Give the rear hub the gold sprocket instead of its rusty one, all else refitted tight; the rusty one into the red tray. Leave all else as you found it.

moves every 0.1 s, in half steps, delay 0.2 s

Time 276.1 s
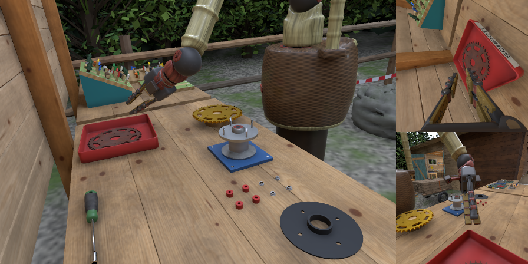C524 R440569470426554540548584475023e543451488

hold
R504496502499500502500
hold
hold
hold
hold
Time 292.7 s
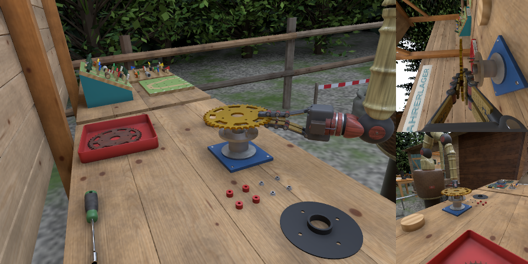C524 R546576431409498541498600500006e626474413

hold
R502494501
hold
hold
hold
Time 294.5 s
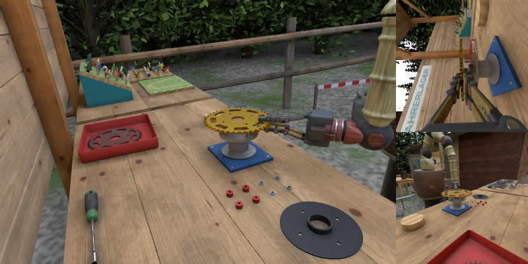C524 R546578431409498542498600501006e626477413

hold
hold
R503500504
R503506504
R504510502
R502510501
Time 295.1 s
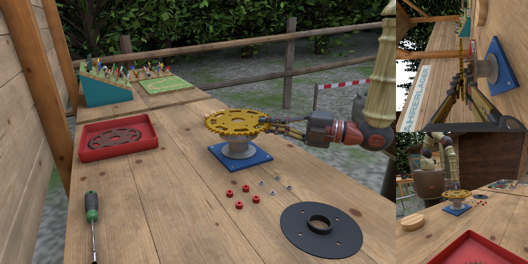C524 R546579431409498542499600502006e626477412

R502504501
hold
hold
hold
hold
R502502501
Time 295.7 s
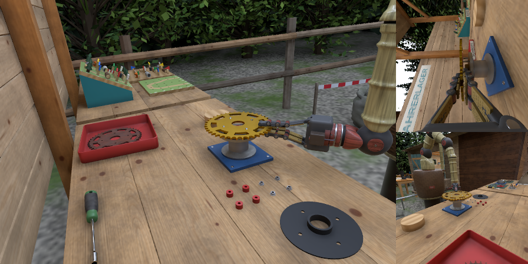C524 R546582431409498542499600502006e625480412

R502510501
R502516501
R501514503
R501514503
R504510502
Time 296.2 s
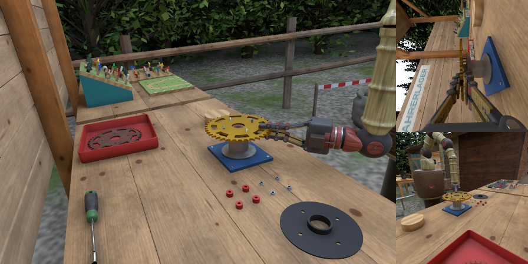C524 R546585431409498542498600502006e624483412

R504504502
hold
hold
hold
R502496501500500500514
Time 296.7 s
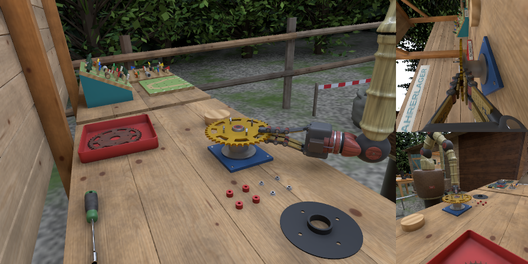C524 R546587431409497542498600502006e624485411

hold
hold
hold
hold
R503496504
hold
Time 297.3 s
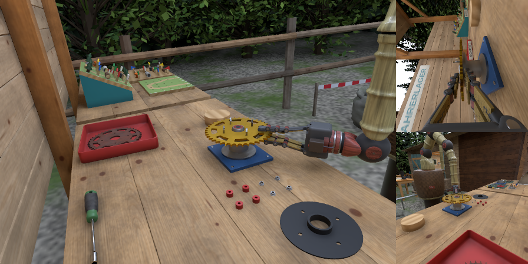C524 R546587431409498542498600502020e624485411

hold
hold
R519496493
R536496486
R556496476499500497500e533496474
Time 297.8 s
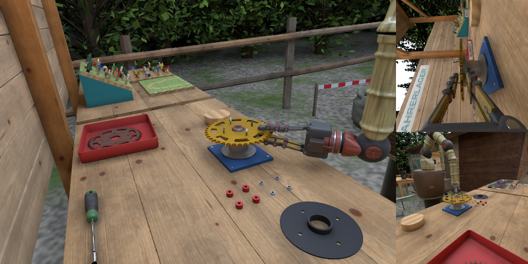C524 R547587431409498542498600502020e624485411

R564490473498500495508
R552468479492500485500
R532446489486500473500
R513428495482500464500
R508428502482500463500
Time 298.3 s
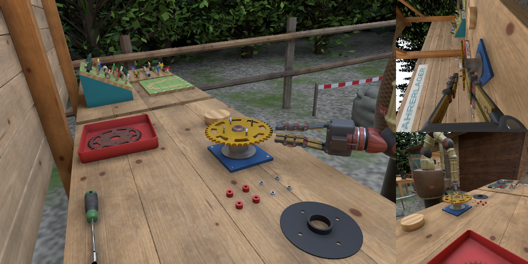C524 R559582425409508541508600497020e634472406

R504430500482502463500
R504434500483502465500
R505440498485502471500
R506452501489500477500
R504470502494500486500
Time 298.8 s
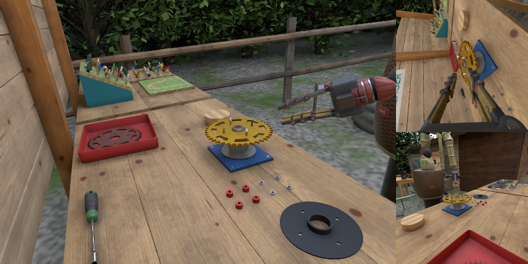C524 R560566425417541538537591483028e643438416

hold
hold
hold
hold
R502496501
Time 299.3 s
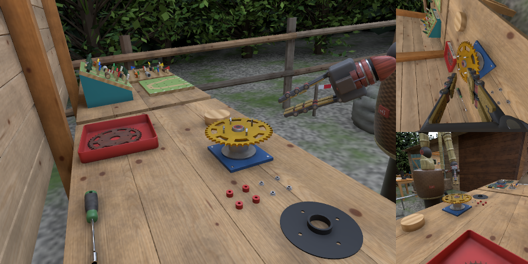C524 R560563425420547536543588480028e645431419

R498500495498498499500
R487504480495496496500
R477510465490492493500
R466514446486486491500
R460518432484482488500
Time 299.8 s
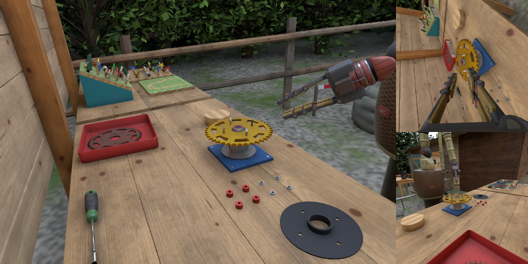C524 R559564422420549534545587479028e644432419

R453518417481478484500
R448516406480476481500
R448516397479472479500
R449514393480468477500
R454512393481464475500
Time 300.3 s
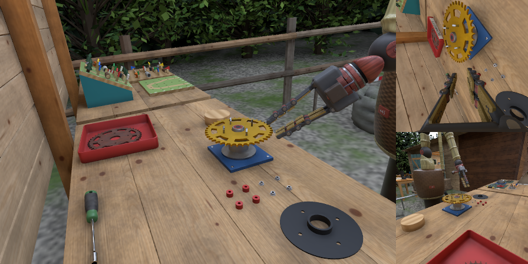C524 R545570399424564510561576476028e639432418

R458506398484464472500
R464502409488462470500
R469498421492462470500
R476498440498462468500
R480494459502464468500e435498493
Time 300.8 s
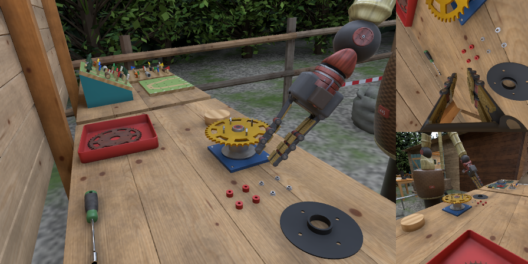C524 R535573377440578484580559487028e632433418

R483492481506466470500e447512503
R487490505513468469500e458522509
R487482523517472470500
R489482537519476474500
R488484548521480475500
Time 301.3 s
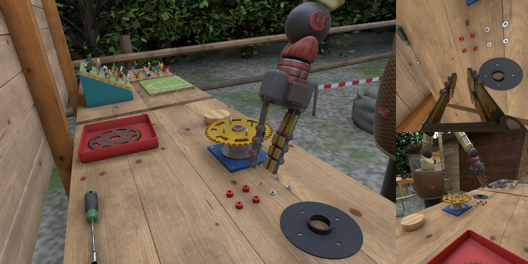C524 R530572370472593476593532516028e618433418

R489482555522484477500
R489480559523488480500
R492478558521490484500
R493478556518494486500
R495480547516496490500
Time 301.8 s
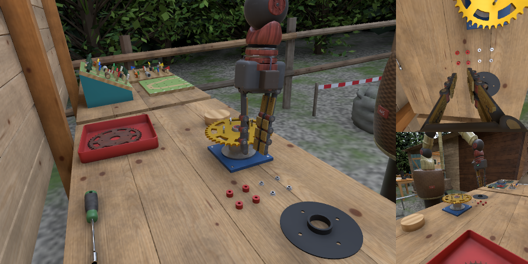C524 R526568383493599491594510533028e611436420

R495482538512496493500
R499486526510498494500
hold
R502494505
hold
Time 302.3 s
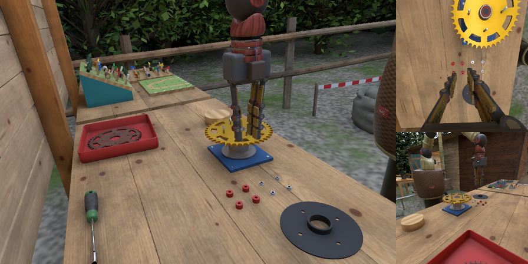C524 R525565391500600500593500536028e608437421

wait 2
R502518501
R502542501
R504570502500498500500
R502580501
R504582502
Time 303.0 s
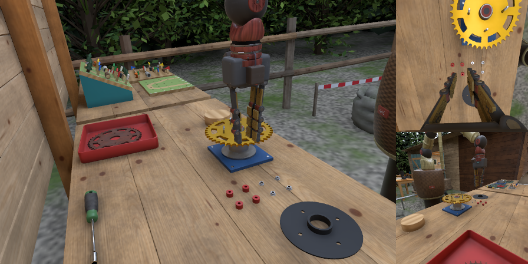C524 R525571391501600500593499536028e606442421

R504576502
R504564502
R504554502
R504538502
R501524503
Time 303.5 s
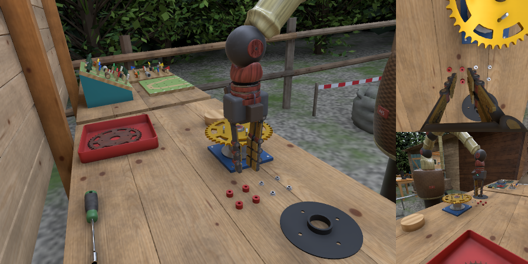C524 R525591391501600500593499537028e601454419

R501510503
hold
hold
hold
hold
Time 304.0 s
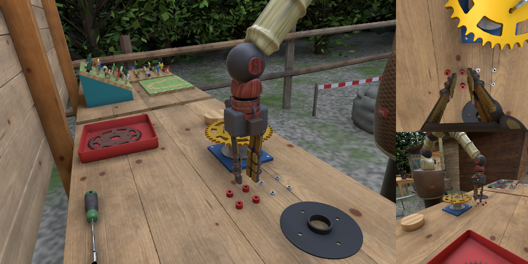C524 R525596391500600500593500537028e600456418

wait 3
R502510501
R504524502
R504534502
R504528502
R502520501
R502512501
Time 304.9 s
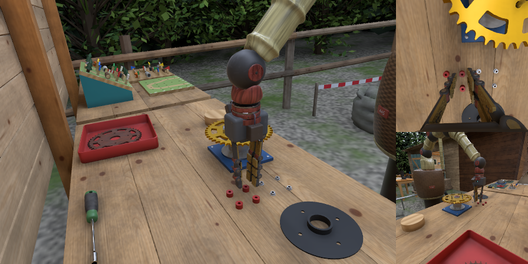C524 R525601391500600500593499537028e599461418

R504506502
hold
R503496504499500502484
hold
hold
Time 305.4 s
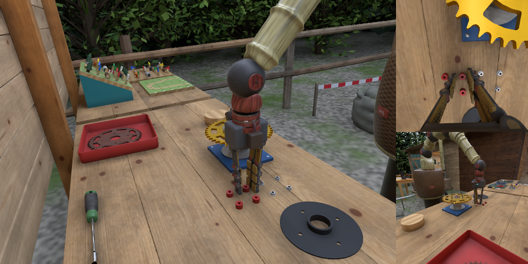C524 R525604391500600500593500537028e598462418

hold
hold
hold
R502496501
hold
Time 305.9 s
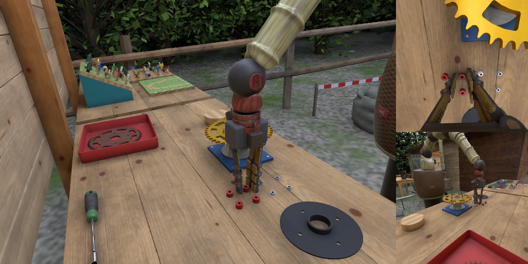C524 R525604391500600500593500537022e598462418

hold
hold
R504476502
R504454502
R502426501
R504414502
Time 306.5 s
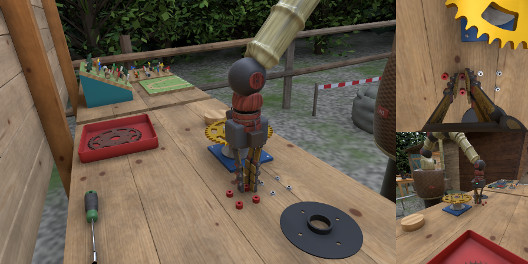C524 R525600391499600500593501537016e599459418

R504398502
R502392505
R501390521
R501402543
R500434573
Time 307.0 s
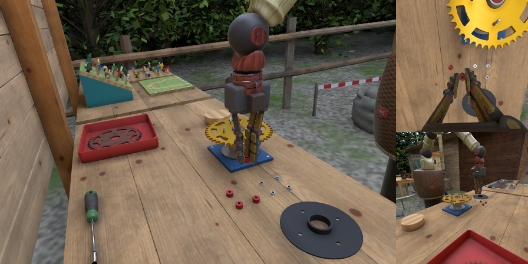C524 R525577392499600500593501537016e605443421

R497466598
R496490614
R495496615
R498498615
R498496615
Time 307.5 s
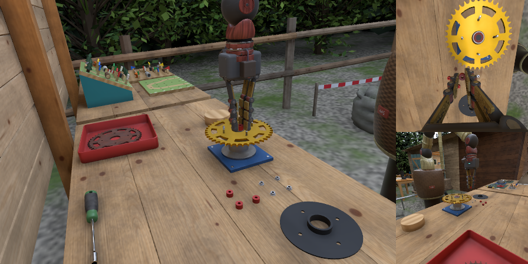C524 R524568415500600499593501537016e607435434

R496494609
R498496601
R499498590
R498502577
R498508559
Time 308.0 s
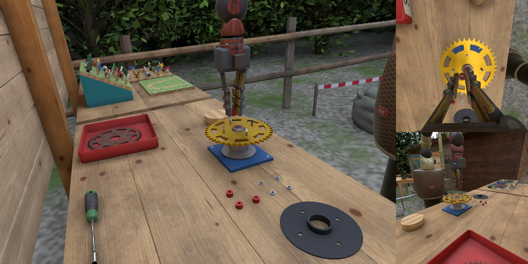C524 R523568441500600499593501537016e606433447

R501518540503500499500
R502522523
R503520508
hold
hold
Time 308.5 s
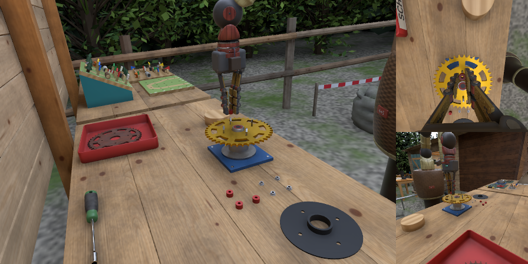C524 R522573450500600500593500537016e604436451

hold
hold
hold
R501498503
hold
hold
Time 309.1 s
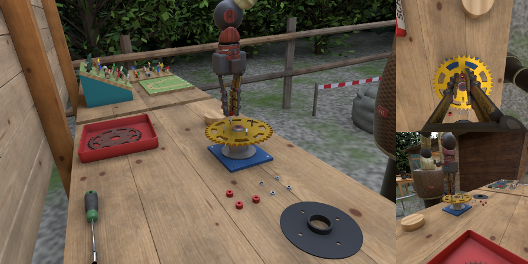C524 R522573450500600500593500537016e604436451

hold
R504500500
R503504499
R503506499
R502506501
R501508503
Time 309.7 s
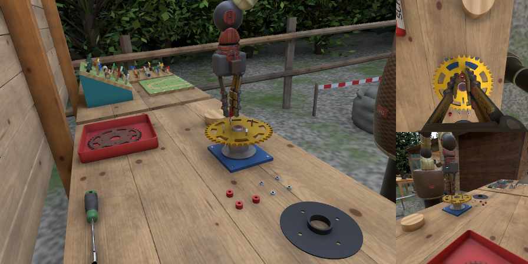C524 R522575449500600500593500537016e604437451

R503508504
R504506502
hold
hold
hold
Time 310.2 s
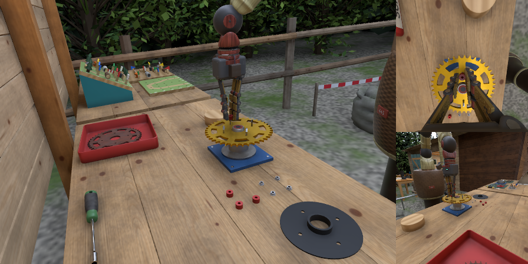C524 R522577450500600500593500537016e603439451

R502506501
R502516501
R502522501
R502518501499500502510
hold
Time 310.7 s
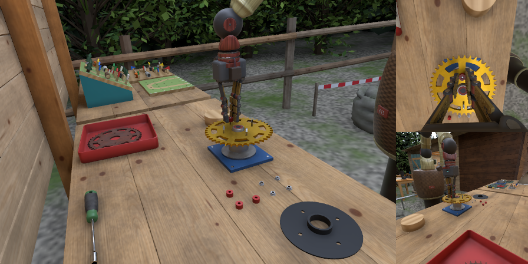C524 R522580449500600500593500537016e602441451

R504502502
hold
hold
R504498502
hold
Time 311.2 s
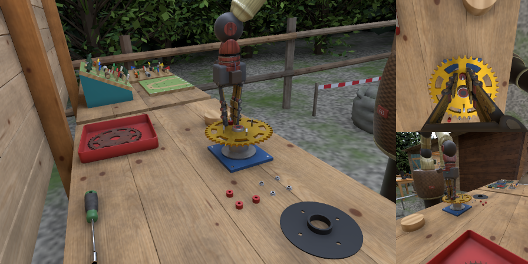C524 R522581449499600500593501537025e602441451

hold
R504492502
R504486502
R503484504
R501484503
R502472501
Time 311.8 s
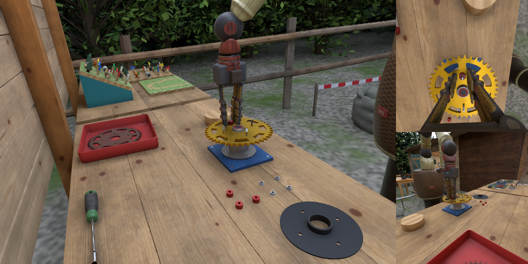C524 R522580449500600500593500537026e602440451

R502454496
R499444475
R497450447
R492468416
R489486399
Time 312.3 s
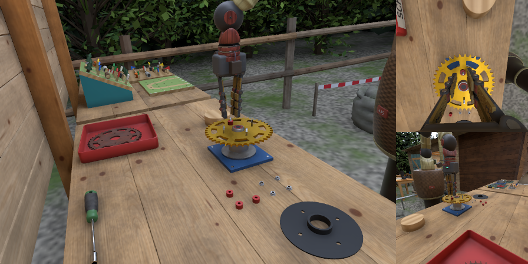C524 R522572446499600500593501537026e605435448

R488496392
R488496392
R490496393
R490494393
R490496393
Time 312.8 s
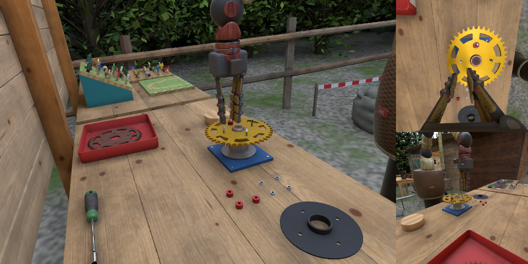C524 R518569421500600501593500537026e603438435

R488498392
R489510395
R491526404
R496552436
R498572468
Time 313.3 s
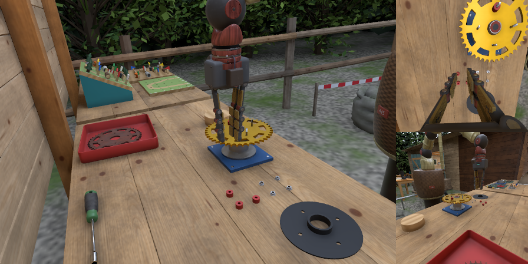C524 R515571393500600501593500537026e601448420

R501578494
R501570503
R503556504
R504546502
R502532501
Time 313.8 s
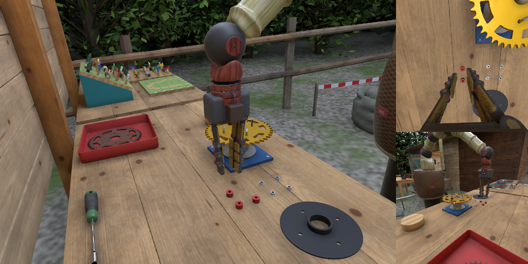C524 R514588387500600501593500537026e597461417

R504524502
hold
R503500504
hold
hold
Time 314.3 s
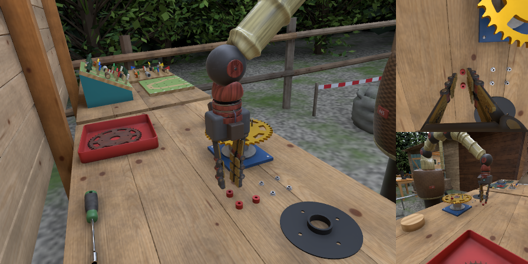C524 R514596386500600500593500537026e596465416

hold
hold
hold
R504496502
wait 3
R504510502
R504524502
R503534504
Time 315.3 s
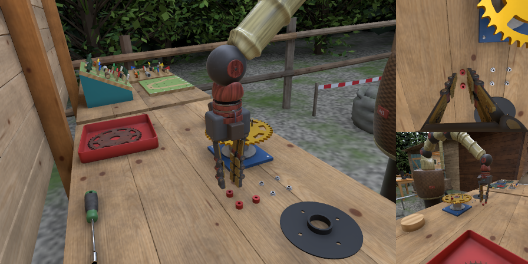C524 R514596387500600500593500537026e595465416

R499528502
R501520503
R504512502
hold
hold
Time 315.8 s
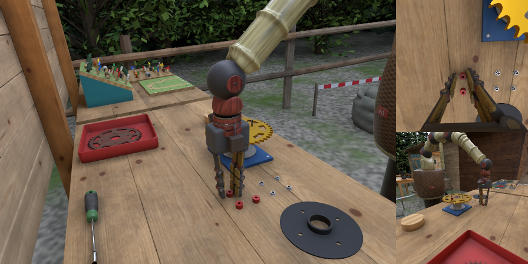C524 R514604387500600500593500537026e594471416

hold
R504498502500500500486
hold
hold
hold
hold
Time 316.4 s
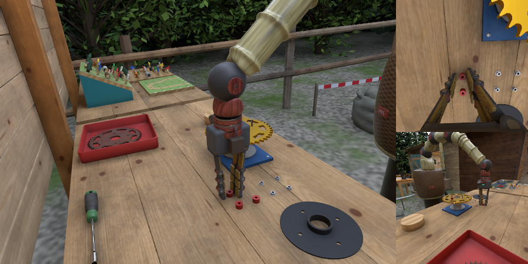C524 R514604387500600500593500537026e594471416

hold
hold
hold
R501494503500500500496
hold
hold
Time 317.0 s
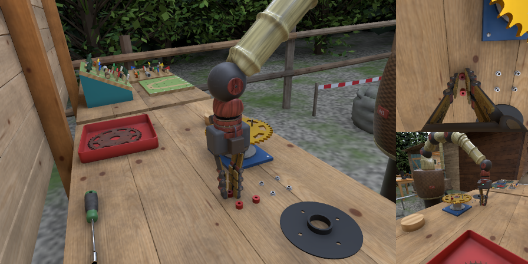C524 R514604387500600500593500537016e594471416

R504496502
hold
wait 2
R504474502
R504452502
R502424501
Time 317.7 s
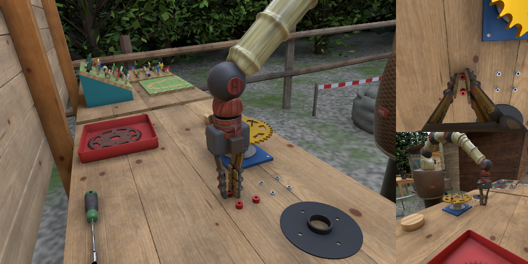C524 R514603387500600500593500537016e594470416

R505414503
R504396502
R504390506
R510390520
R521402544
